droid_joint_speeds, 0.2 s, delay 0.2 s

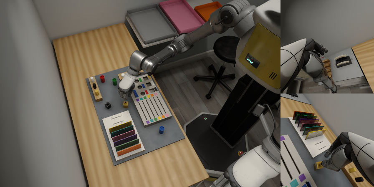R joints 3 34 -3 111 36 -68 1, 566 -401 119, 5 2 -100, 97 25 5, 3, tips 16 37 134, 17 65 136, 7 47 80, -11 43 71. L joints 72 58 -36 117 66 -103 62, 648 223 557, 0 0 -100, -100 0 0, 104, tips 9 10 133, 25 -112 135, 7 -113 135, -11 -113 131. Torso joints 868. Base. Camera 920 198 1156, -34 -46 -82, -81 59 0

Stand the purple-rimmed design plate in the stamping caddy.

[0.73, -0.01, -0.44, -0.66, 0.84, -0.06, -1.07, 0.97, 0.000, 0.000, 0.000, 0.000, 0.000, 0.000, 0.000, 0.000, 0.000, 0.000, 0.000, 0.000, 0.01, 0.00, 0.00, 0.00, 0.00, -0.01, 0.00, 0.00, 0.000, 0.000, 0.000, 0.000, 0.000, 0.000, 0.000, 0.000, 0.000, 0.000, 0.000, 0.000, -0.003, 0.000, 0.000, 0.00]
